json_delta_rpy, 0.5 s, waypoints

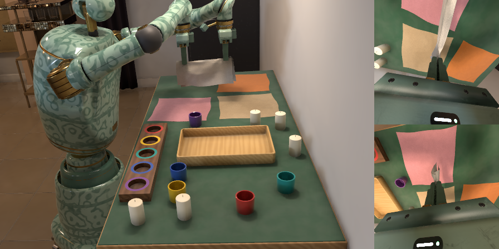R 460 126 1001, -1 0 -100, -18 98 0, 2. L 627 158 1002, 0 0 -100, -16 99 0, 2. Base. Camera 767 -1396 1467, -18 88 -44, 98 17 -8

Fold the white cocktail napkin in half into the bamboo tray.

{"right": {"position": {"x": 0.0, "y": 0.2, "z": -0.1}}, "left": {"position": {"x": -0.1, "y": 0.2, "z": -0.1}, "grip": 0.00}, "base": {"forward": 39.3, "left": -125.9, "turn_left": -1.9}}
